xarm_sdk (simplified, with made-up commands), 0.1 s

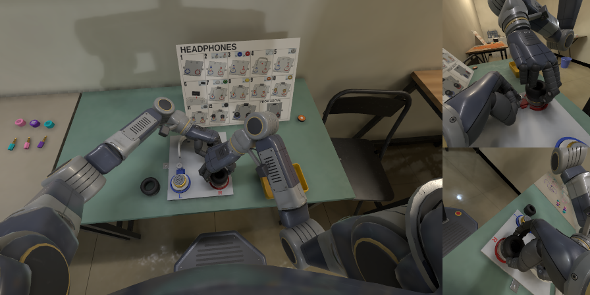R 341 -20 859, 0 0 -100, -18 98 0, 50, tips 15 15 124, 24 80 125, 6 80 125, -10 43 56, -22 42 51. L 399 -9 848, -57 -24 -78, -1 96 -28, 0, tips 21 -44 80, 17 -50 125, 6 -43 74, -10 -41 66, -22 -39 59. Base. Head -5 60. Camera 97 -4 1456, 50 -5 -87, -9 -100 0
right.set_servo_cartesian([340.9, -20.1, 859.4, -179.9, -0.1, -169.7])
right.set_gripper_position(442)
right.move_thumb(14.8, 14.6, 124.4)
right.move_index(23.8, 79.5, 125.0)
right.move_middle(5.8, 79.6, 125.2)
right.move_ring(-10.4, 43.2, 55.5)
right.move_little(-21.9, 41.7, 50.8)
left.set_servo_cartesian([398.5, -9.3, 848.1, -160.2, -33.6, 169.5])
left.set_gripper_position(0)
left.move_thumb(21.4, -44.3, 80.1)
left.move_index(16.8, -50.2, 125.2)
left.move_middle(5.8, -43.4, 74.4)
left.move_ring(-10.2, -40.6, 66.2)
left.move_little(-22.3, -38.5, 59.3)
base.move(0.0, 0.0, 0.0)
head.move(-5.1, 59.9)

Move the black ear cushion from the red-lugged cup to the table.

right.set_servo_cartesian([341.7, -21.0, 858.6, -180.0, -0.2, -169.7])
right.set_gripper_position(314)
right.move_thumb(17.1, 46.6, 116.3)
right.move_index(22.0, 62.0, 122.0)
right.move_middle(5.8, 63.1, 120.9)
right.move_ring(-10.1, 42.7, 55.6)
right.move_little(-21.5, 41.6, 50.8)
left.set_servo_cartesian([396.1, -8.9, 833.7, -161.8, -33.4, 170.2])
left.move_thumb(21.4, -44.4, 80.0)
left.move_index(13.8, -62.1, 127.1)
left.move_middle(5.8, -43.4, 74.2)
left.move_ring(-10.3, -40.6, 66.1)
left.move_little(-22.3, -38.5, 59.2)
head.move(-5.1, 59.8)
